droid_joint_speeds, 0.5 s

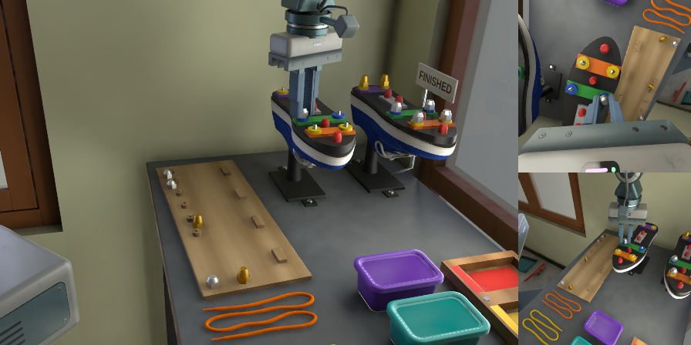R joints -4 40 -31 88 22 58 77, 604 -162 954, 1 -1 -100, -94 33 -1, 15. Torso joints 510. Base. Camera -107 -527 1229, 76 47 -44, 54 -84 3

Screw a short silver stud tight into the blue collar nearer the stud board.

[-0.24, 0.13, -0.42, 0.00, 0.35, 0.12, 1.47, 1.00, 0.000, 0.000, 0.000, 0.000]
